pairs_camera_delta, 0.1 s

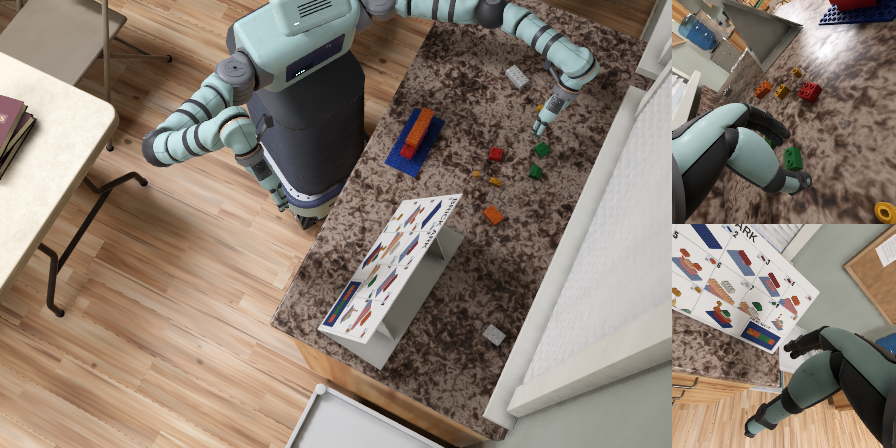R -146 -80 1703, 4 32 95, 53 79 -30, 81, tips 13 -10 103, 18 89 104, 3 90 105. L 556 -268 1970, 5 33 94, 55 -80 25, 46, tips 13 -10 104, 18 -68 105, 4 -69 105. Base. Camera 1870, -5 -32 -95

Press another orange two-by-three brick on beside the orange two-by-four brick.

R: position x=-1 y=+2 z=+0 rotation rx=+0.1 ry=+0.1 rz=+0.0 | L: position x=+0 y=+1 z=+0 rotation rx=+0.1 ry=+0.1 rz=+0.0 grip=+1 thumb thumb_x=+0 thumb_y=+0 thumb_z=+0 index index_x=+0 index_y=+1 index_z=+0 middle middle_x=+0 middle_y=+0 middle_z=+0 | base forward=+9 left=-1 turn_left=-5.8
